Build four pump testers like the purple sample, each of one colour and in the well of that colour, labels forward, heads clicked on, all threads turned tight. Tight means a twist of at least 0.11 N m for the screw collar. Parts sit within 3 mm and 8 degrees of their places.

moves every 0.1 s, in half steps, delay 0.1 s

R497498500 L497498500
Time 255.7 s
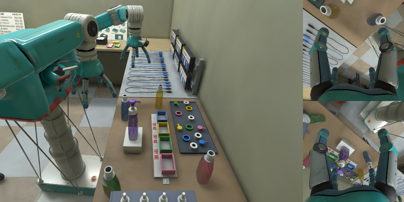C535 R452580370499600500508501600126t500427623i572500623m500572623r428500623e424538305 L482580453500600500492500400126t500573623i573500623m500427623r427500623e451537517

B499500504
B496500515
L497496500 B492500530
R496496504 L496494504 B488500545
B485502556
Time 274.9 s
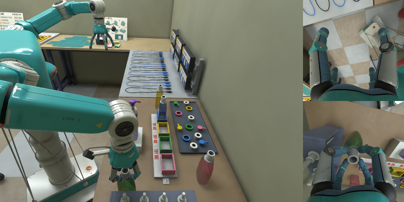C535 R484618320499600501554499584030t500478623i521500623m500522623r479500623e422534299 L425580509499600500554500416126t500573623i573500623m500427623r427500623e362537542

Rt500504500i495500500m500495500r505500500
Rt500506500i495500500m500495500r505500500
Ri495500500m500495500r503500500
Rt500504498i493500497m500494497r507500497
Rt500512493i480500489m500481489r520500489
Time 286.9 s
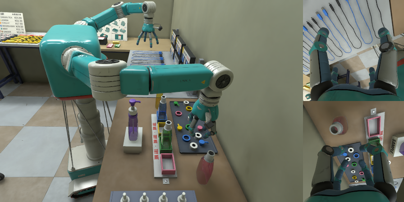C535 R547603349499600501464499593041t500473623i527500623m500527623r473500623e476552343 L496580537500600500531500405126t500573623i573500623m500427623r427500623e443537584

R534498458499610499500
R530496459499604499500e536506527
R523494468500582500500 L494496500
R519494482500556500500 L496496504
R510498493500530500500
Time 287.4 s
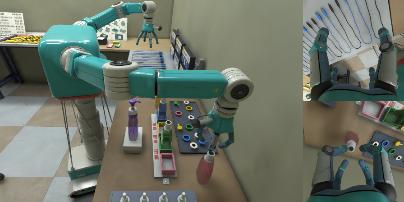C535 R555603339500600501551499586041t500473623i527500623m500527623r473500623e484555350 L496580536500600500530500405126t500573623i573500623m500427623r427500623e443537584

R503498497
hold
hold
hold
hold
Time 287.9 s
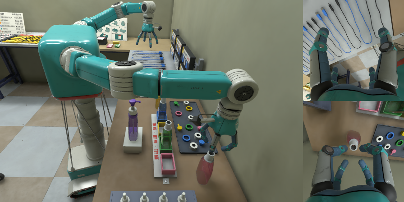C535 R556603338500600501558499581041t500473623i527500623m500527623r473500623e485555350 L496580536499600500530500405126t500573623i573500623m500427623r427500623e443537584

hold
hold
R500498500
hold
hold
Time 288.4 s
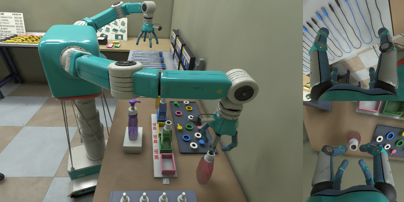C535 R556603338500600501558499581041t500473623i527500623m500527623r473500623e485555351 L496580536499600500530500405126t500573623i573500623m500427623r427500623e443537584

hold
R497520500
R499544501
R499550501
R499544501499500499500
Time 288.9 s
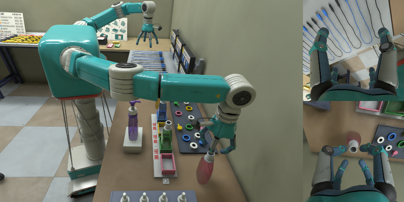C535 R556609338499600501558500581041t500473623i527500623m500527623r473500623e485558350 L496580536499600500530500405126t500573623i573500623m500427623r427500623e443537584

R497536500
R497530497
R499516499
hold
hold
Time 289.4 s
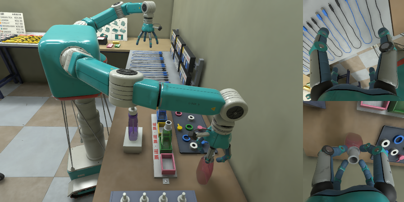C535 R556618338500600500558500581041t500473623i527500623m500527623r473500623e484560349 L496580536499600500530500405126t500573623i573500623m500427623r427500623e443537584

hold
hold
Rt500505500i495500500m500495500r505500500
hold
Rt500505500i495500500r505500500
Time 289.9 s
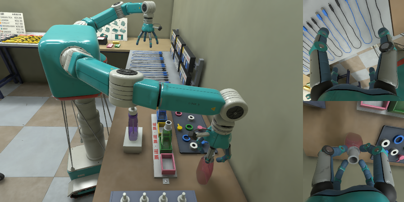C535 R556618338500600500558500581037t500475623i525500623m500525623r474500623e484560349 L496580536499600500530500405126t500573623i573500623m500427623r427500623e443537584

Rt500505500i495500500m500495500r505500500
Rt500505500i495500500m500495500r505500500
Rt500505500i495500500m500495500r505500500
Rt500505500i495500500m500495500r505500500
Rt500505500i495500500m500495500r505500500
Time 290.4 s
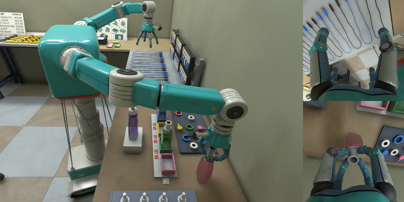C535 R556618338500600500558500581023t500483623i518500623m500519623r481500623e484560349 L496580536499600500530500405126t500573623i573500623m500427623r427500623e443537584

Rt500499500m500500499r501500500
Rt500509495i487500493m500486493r514500493
Rt500518489i475500484m500474484r526500484
Rt500524484i468500475m500467476r533500475
R497490500500506500500i469500477m500467476
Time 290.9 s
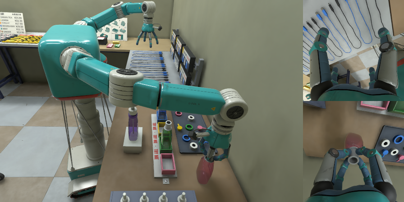C535 R556618338500600500558500581018t500486622i514500622m500517623r483500623e484560349 L496580536499600500530500405126t500573623i573500623m500427623r427500623e443537584

R493476501500518500500t500521486i471500479r533500475
R487466504500542500500t500520487i472500480
R476462506501574499500
R469464507501594499500
R464466508500602500500e467466479
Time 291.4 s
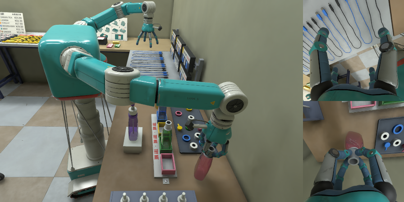C535 R552611339500600500586500551018t500487621i514500621m500517623r483500623e479556345 L496580536499600500530500405126t500573623i573500623m500427623r427500623e443537584

R463470510500606500500e466468480
R461472511501606499500
R458476511503606500500
R456480511503606500500i472501480m499466475r533501475
R456484511500606500500t500520488i472501481m499466476r533501475
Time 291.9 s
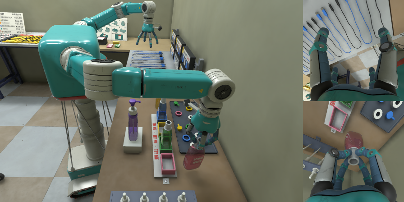C535 R542604342500600501590501456018t500487621i514500621m500517623r483500623e468549339 L496580536499600500530501405126t500573623i573500623m500427623r427500623e443537584

R454488512500606500500i472501481m499466476r533501475
R454492512501606499500i472501481m499466476r533501475
R454496512501606499500i472501480m498466475r533501474
R454496512500604500500i472501480m498466475r533501474
R454496512501602501500i472502480m498466475r533501475
